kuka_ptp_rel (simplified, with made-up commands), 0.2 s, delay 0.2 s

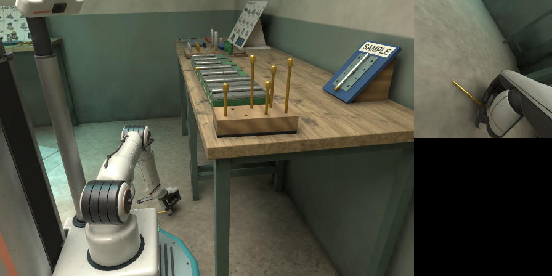R joints -79 79 79 -151 25 127, 236 656 10, 31 -4 -95, 12 99 0, 0, tips 24 52 155, 26 79 156, 9 62 97, -14 57 86, -30 57 78. Torso joints 17. Base. Camera 244 -710 1118, 13 89 -43, 99 -16 -2

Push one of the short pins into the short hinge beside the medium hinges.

PTP_REL {A1 -0.70, A2 -2.76, A3 2.48, A4 1.71, A5 -0.08, A6 -1.09}
GRIP(0.3)
SET_little({little_x -0.5, little_y -0.9, little_z 0.8})
